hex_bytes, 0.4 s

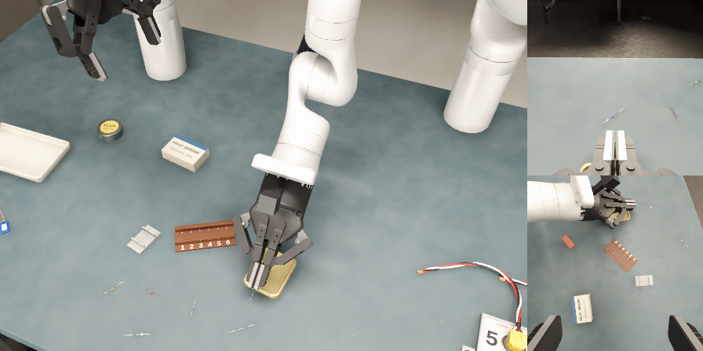R -181 384 537, 27 95 -18, -63 3 -78, 85. L -12 652 370, -32 53 -78, -93 0 38, 1. Camera 704, -1 76 65, 100 1 0

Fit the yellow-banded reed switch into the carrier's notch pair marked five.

7FF8008008008008000047439FC67896181171EFFD
